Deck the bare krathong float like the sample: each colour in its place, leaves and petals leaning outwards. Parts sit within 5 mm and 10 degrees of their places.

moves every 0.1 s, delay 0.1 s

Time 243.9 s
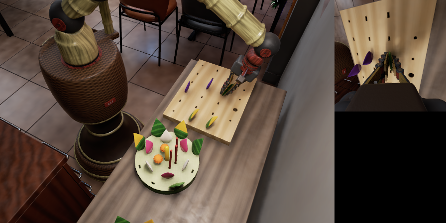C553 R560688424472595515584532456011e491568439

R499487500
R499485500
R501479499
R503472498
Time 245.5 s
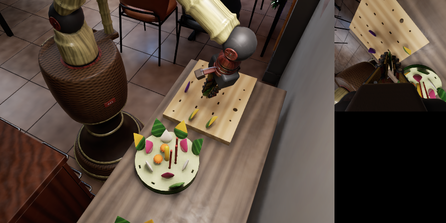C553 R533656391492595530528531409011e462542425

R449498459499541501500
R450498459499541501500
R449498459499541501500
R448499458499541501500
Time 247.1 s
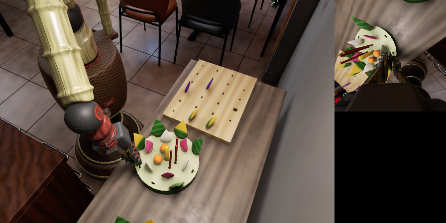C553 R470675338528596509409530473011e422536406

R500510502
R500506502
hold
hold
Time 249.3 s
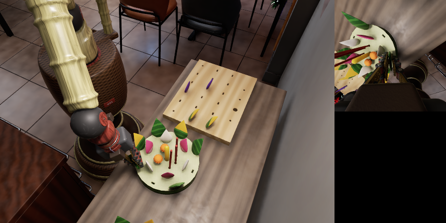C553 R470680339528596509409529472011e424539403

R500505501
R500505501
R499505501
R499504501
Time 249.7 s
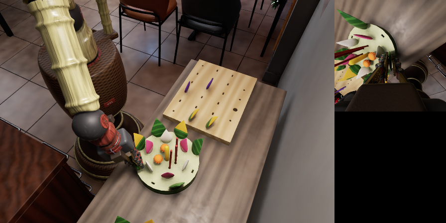C553 R470683339528596509409529472011e424541402

R499505501
R500505501
R500504501
hold
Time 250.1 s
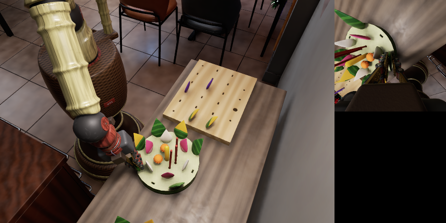C553 R470685339528596509409529472011e424542400

hold
hold
R500498501500500500507
hold
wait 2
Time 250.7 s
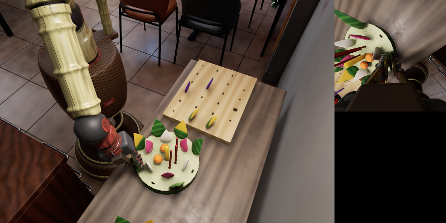C553 R470686339528596509409529472011e425542400

hold
hold
R498495501
R497491501
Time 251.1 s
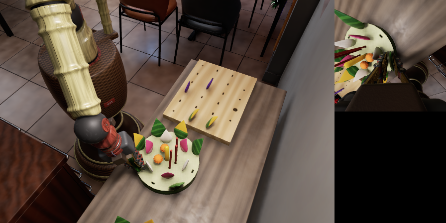C553 R470686339528596509409529472018e425542400

R495483500
R493476499
R491468498
R489464499
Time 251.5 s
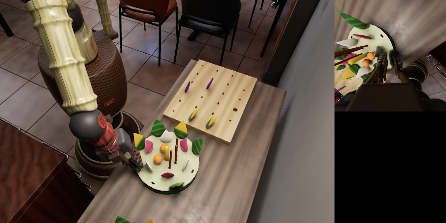C553 R469680338528596509409529472018e423539403

R491463500500501501505
R496463502499502502500
R507470510499503503500
R521478519499505504500
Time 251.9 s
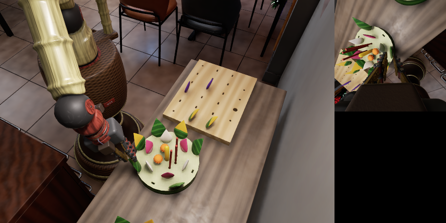C553 R465667338527596508408528473018e419533410

R534488529499509507500
R545495536499514511500
R551498540499518514500
R553499542499520515500
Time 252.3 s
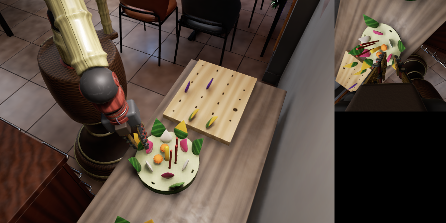C553 R475661346521598504404521481023e424529419

R553498541500521516500
R552498542502522516500
R552499541503522516500
R552499541504522515500
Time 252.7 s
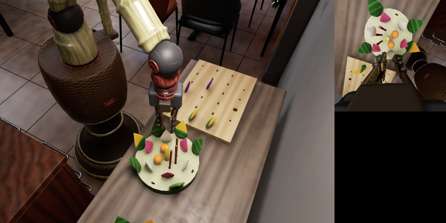C553 R499661364496600500401496512023e440531425

R550499541505520514500
R548499539505517511500
R540504535505513508500
R528511528504509505500
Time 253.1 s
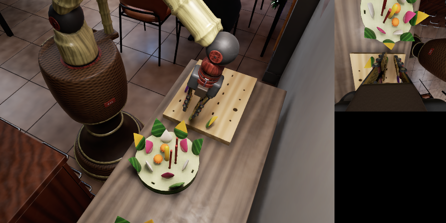C553 R520661380477597508410475537023e459541425

R513516519503506503500
R503516510
R497512504
R496507502
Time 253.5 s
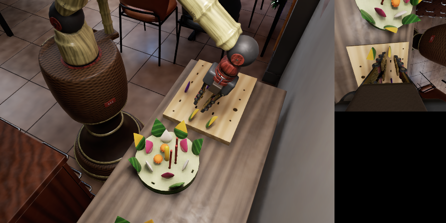C553 R528667389472595514416469544023e468547425

R497502501
hold
Re507502495
hold
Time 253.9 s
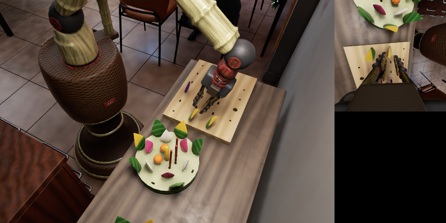C553 R527669390473595514416469544023e468548425

hold
R498499500
hold
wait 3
R497503501500501500500
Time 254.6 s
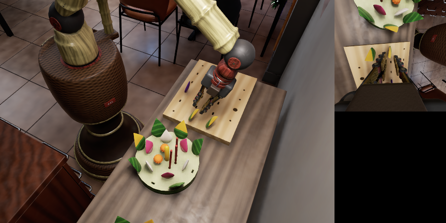C553 R527669389473595514416469544023e468547425

R495509502
R492518503
R490525504499500500500
R489529505
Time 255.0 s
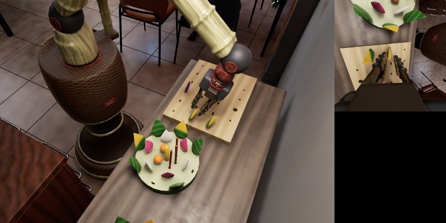C553 R526675390473595515416469545023e469548425

R489528505
R491522503
R493516502
R496508501
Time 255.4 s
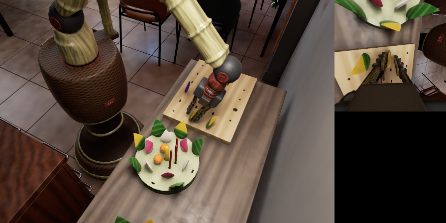C553 R522686392472595514416469545023e470552424

R497504502500500500488
R498501501
hold
hold
